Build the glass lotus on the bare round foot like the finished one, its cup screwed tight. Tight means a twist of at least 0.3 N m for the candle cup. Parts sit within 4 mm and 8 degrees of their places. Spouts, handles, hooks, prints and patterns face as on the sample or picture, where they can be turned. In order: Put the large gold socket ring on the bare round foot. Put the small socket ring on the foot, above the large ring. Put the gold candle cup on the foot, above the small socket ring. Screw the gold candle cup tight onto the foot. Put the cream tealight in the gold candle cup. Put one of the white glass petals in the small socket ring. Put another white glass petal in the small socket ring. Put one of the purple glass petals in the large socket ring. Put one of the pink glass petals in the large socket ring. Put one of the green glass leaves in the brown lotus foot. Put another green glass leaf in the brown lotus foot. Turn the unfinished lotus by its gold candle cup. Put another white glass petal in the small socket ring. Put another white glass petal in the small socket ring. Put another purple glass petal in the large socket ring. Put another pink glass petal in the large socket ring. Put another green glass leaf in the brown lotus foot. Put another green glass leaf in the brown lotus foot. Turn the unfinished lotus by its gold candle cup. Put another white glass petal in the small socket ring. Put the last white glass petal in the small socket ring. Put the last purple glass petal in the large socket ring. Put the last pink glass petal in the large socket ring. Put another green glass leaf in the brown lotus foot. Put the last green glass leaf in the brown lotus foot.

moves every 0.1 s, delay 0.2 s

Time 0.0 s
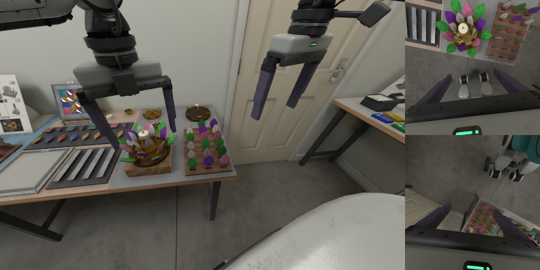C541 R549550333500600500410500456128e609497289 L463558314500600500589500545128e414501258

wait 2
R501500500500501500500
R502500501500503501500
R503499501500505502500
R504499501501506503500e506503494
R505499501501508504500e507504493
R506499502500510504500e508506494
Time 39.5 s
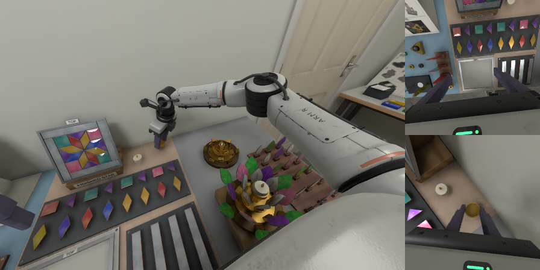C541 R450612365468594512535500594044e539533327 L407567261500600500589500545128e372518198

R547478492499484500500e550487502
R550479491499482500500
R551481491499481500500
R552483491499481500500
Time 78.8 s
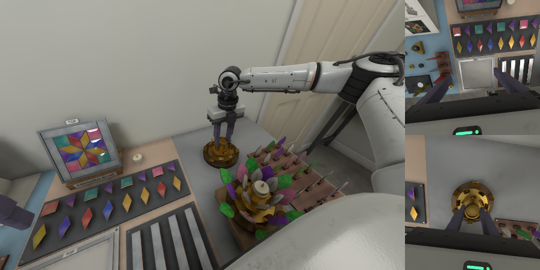C541 R520602354500600500593500536044e586524321 L407567261500600500589500545128e372518198

hold
R500500500500512500500
R500500500500524500500
R500500500500528500500e498496500
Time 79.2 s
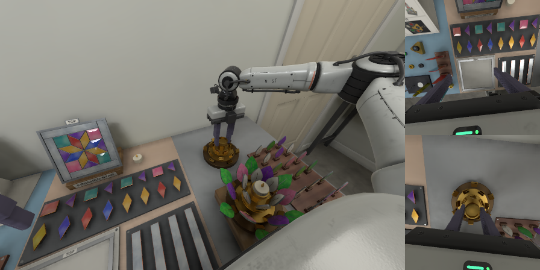C541 R520602354500600500596500528044e586524321 L407567261500600500589500545128e372518198

R500500500500528500500
R500500500500527500500
R500500500500525500500
R500500500500523500500
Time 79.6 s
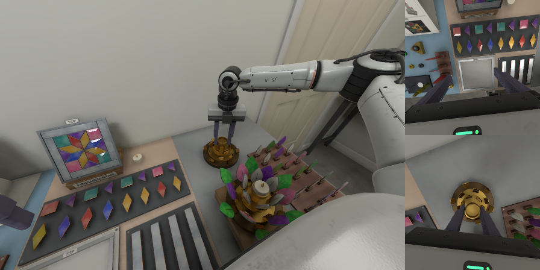C541 R520602354500600500599500486044e586523320 L407567261500600500589500545128e372518198

R500500500500521500500
R500500500500514500500
hold
hold
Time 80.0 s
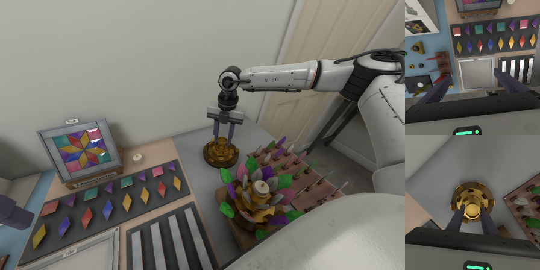C541 R520602354500600500592500460044e586522320 L407567261500600500589500545128e372518198

R500500500500502500490
hold
R500499500
R500494500
R500488500
R500484500
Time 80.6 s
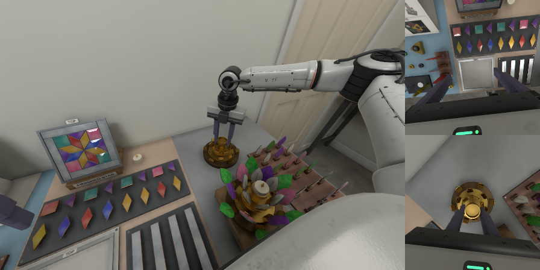C541 R520601354500600500591500459044e586522320 L407567261500600500589500545128e372518198

R499481500500502500500
R497481500501504501500
R497485500501508501500
R499481500501514500500e499493499
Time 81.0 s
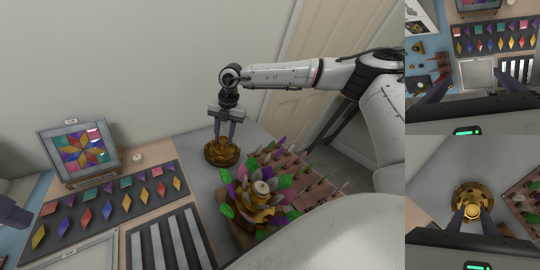C541 R520599354500600499590500456044e586522320 L407566261500600500589500545128e372518198

R499482500500518500500e498492499
R498486499501519500500e499493499
R499491498501519500500e500496499
R500491499500515500500e500497499
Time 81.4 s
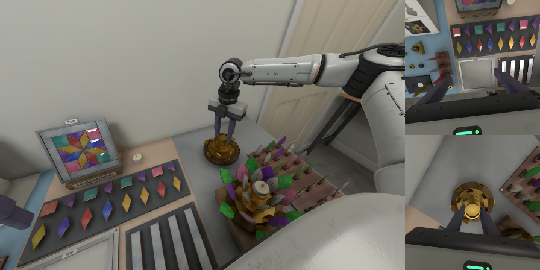C541 R520597353500600499573499432044e586520319 L407567261500600500589500545128e372518198

R499490500500511500500e499498500
R499494499e499498500
R499498499e500499500
R500503498e500500500
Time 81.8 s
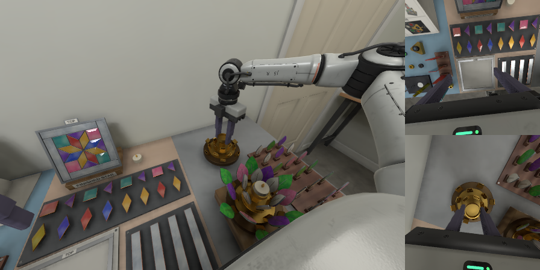C541 R520598354500600499563499422044e586520320 L407566261500600500589500545128e372518198

R499503499e499502501
R499498499e500500500
Re499498500
hold
